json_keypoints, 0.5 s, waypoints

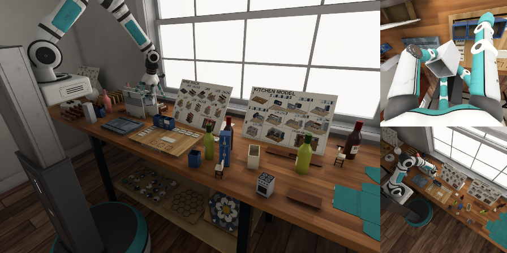R 514 -95 230, -4 28 -96, -88 -46 -10, 49, tips 0 -32 147, 95 -31 143, 19 27 146, -18 26 146, -90 -29 145. Base. Camera -323 -1030 614, 71 54 -45, 58 -81 -6
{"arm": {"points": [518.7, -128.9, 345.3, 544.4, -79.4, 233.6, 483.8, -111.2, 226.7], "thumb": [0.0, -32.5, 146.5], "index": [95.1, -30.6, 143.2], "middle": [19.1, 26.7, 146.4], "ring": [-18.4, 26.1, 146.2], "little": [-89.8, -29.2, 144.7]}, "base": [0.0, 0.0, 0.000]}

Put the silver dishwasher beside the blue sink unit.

{"arm": {"points": [524.4, -294.1, 308.7, 560.5, -250.9, 199.3, 506.7, -254.7, 193.5], "thumb": [0.0, -18.1, 140.5], "index": [99.9, -32.1, 139.6], "middle": [16.8, 15.1, 142.5], "ring": [-17.4, 14.1, 142.2], "little": [-89.5, -29.1, 144.8]}, "base": [0.0, -0.2, 0.000]}
